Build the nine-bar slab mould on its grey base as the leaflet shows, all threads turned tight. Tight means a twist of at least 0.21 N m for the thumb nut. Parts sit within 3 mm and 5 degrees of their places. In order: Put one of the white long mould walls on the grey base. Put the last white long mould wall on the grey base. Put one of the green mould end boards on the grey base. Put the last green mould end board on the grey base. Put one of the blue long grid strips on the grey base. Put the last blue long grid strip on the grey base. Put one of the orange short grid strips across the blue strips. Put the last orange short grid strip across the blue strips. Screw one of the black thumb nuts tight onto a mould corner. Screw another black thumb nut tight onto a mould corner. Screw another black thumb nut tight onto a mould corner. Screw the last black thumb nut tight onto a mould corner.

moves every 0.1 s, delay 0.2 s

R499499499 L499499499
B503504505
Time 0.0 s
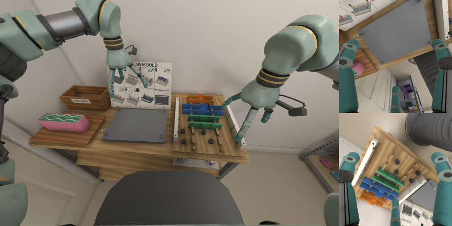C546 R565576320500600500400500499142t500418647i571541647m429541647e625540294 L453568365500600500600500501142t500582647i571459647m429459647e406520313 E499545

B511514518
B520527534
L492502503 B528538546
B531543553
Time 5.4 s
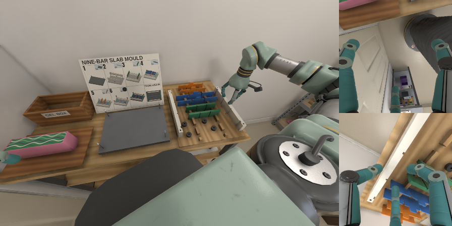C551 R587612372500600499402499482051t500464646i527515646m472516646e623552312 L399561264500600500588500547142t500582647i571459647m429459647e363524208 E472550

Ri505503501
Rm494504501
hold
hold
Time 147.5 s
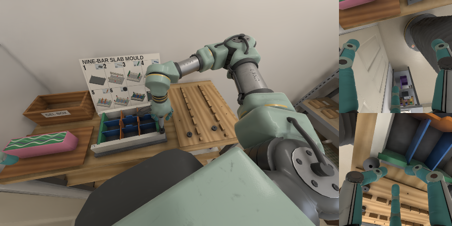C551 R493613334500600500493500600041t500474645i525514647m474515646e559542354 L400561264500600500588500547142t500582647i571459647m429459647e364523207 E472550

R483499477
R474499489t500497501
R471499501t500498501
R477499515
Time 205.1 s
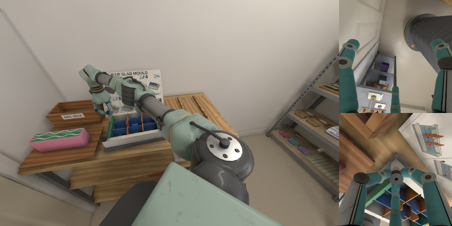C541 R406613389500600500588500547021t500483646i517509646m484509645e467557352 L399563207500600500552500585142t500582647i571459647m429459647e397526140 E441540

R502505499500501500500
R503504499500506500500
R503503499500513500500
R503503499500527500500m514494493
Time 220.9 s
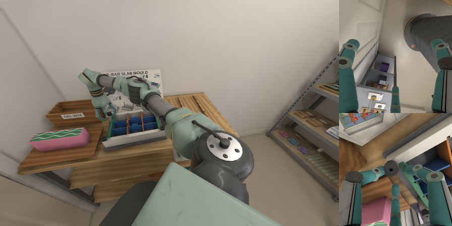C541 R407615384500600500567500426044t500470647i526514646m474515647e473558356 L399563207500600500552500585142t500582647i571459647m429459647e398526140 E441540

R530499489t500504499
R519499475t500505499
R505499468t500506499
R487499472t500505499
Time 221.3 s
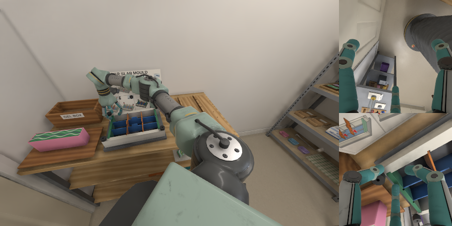C541 R416616385500600500567500425046t500467647i526514646m474515647e481558361 L399563206500600500552500585142t500582647i571459647m429459647e397526139 E441540

R474499481
R470499499t500500499
R475499514t500497501
R489499524t500497501
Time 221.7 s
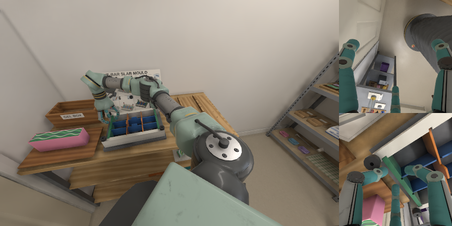C541 R411616378500600500567500425041t500474646i526514646m474515647e482559362 L399563207500600500552500585142t500582647i571459647m429459647e397526140 E441540

R503499527t500497501
R517498523
R527499518t500498500
R532499504
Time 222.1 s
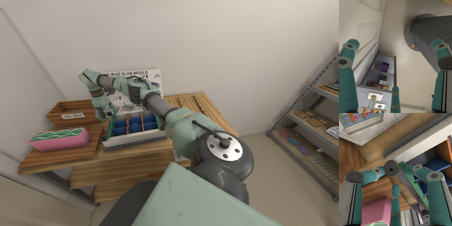C541 R407616384500600500567500426044t500470647i526514646m474515647e473558356 L399563207500600500552500585142t500582647i571459647m429459647e398526140 E441540

R531499489t500504499
R520499475t500505499e525509514
R505499468t500506499
R487499472t500505499
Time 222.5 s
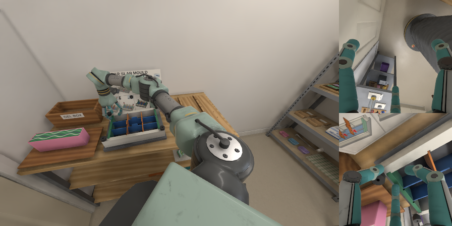C541 R416616385500600500567500425046t500467647i526514646m474515647e481558361 L399563206500600500552500585142t500582647i571459647m429459647e397526139 E441540

R473498482
R470499498
R474499513t500497501
R489499523t500497501
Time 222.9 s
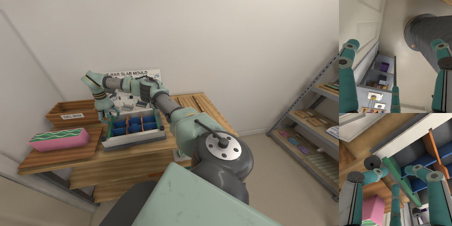C541 R411616378500600500567500425041t500474646i526514646m474515647e482560362 L399563207500600500552500585142t500582647i571459647m429459647e397526140 E441540

R501498527t500497501
R504497524
R503497519501497500500t500498500
R500497511500478500500
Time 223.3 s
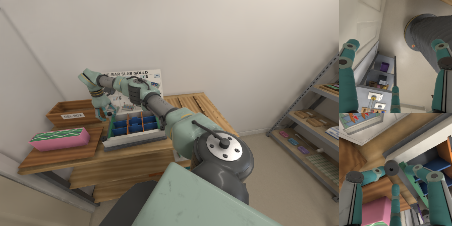C541 R407616385500600500567500426043t500471647i526514646m474515647e473558356 L399563207500600500552500585142t500582647i571459647m429459647e398526140 E441540

R499498504500455500500
R500498500500438500500
R502499499500430501500t500501500
R503499499500428501500
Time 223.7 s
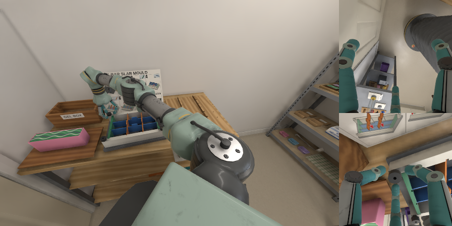C541 R406615389500600500585499448044t500470647i526514646m474515647e467556352 L399563207500600500552500585142t500582647i571459647m429459647e397526140 E441540

R503499499500427501500
R503498498500427500500
R502498498500427500500
R502498499500427500500
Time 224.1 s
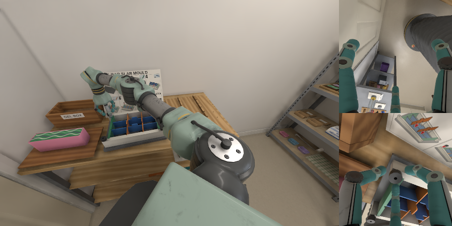C541 R406616389500600500597500525043t500471647i526514646m474515647e467555353 L399563207500600500552500585142t500582647i571459647m429459647e397526140 E441540

R502499499500427501500
R503499498500427501500
R503499498500431500500
R503499499500450500500
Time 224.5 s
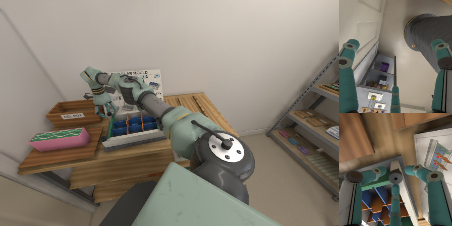C541 R406615389500600500547500588043t500471647i526514646m474515647e467554352 L399563207500600500552500585142t500582647i571459647m429459647e397526140 E441540

R503498499500472500500
hold
hold
hold
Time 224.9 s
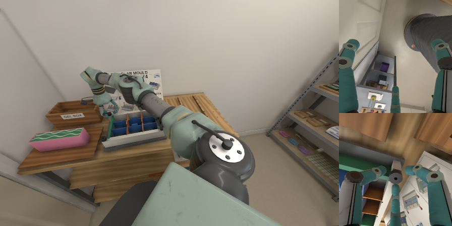C541 R406615389500600500496500600043t500471647i526514646m474515647e467554352 L399563207500600500552500585142t500582647i571459647m429459647e397526140 E441540

hold
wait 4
R503499498500501500500t500508500i493497500m508495500
R503499498500502500500t500512500i490495500m511494500
R503499499500503500500t500512500i490495500m511493500
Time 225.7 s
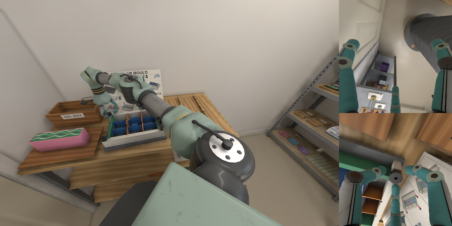C541 R406615389500600500495500600043t500471647i526514646m474515647e468554353 L399563207500600500552500585142t500582647i571459647m429459647e397526140 E441540

R503499499500504500500t500505500i496498500m505497500
R503499499500507500500t500502499i497498499m504498498
R503499499500511500500t500509495i489494494m511494493
R503499499500519500500t500515492i481490489m518489489
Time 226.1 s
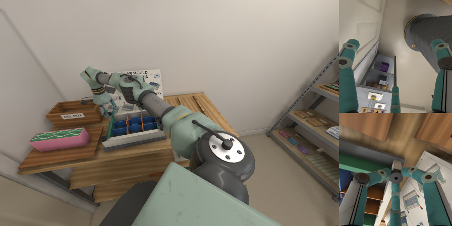C541 R407615389500600500498500600024t500481647i519511647m483510648e468554353 L399563207500600500552500585142t500582647i571459647m429459647e397526140 E441540

R502499499500529501500t500517491i478489487m520487487
R503498499501544501500i478490487
R503498499501557500500m520487487e498506499
R503498499500566500500t500517491i477490487
